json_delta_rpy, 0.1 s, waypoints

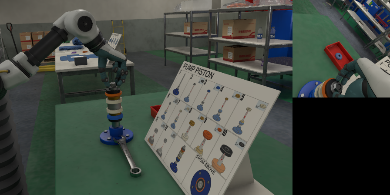R 486 -293 1003, -1 -1 -100, 96 27 -1, 23, tips 16 27 124, 24 66 125, 6 65 125, -10 43 56, -22 41 51. Base. Camera 240 -1144 1209, 38 88 -29, 91 -40 -4

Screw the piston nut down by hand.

{"arm": {"position": {"x": -0.7, "y": 1.0, "z": 0.7}, "rotation": {"roll": 0.9, "pitch": -0.1, "yaw": 40.7}, "grip": 0.19, "thumb": {"thumb_x": -1.0, "thumb_y": 2.9, "thumb_z": 1.0}, "index": {"index_x": 0.0, "index_y": -4.5, "index_z": 0.0}, "middle": {"middle_x": 0.0, "middle_y": -3.1, "middle_z": 0.0}, "ring": {"ring_x": 0.1, "ring_y": -3.0, "ring_z": 10.1}, "little": {"little_x": 0.9, "little_y": -2.0, "little_z": 8.7}}, "base": {"forward": -0.1, "left": -0.8, "turn_left": 0.0}}
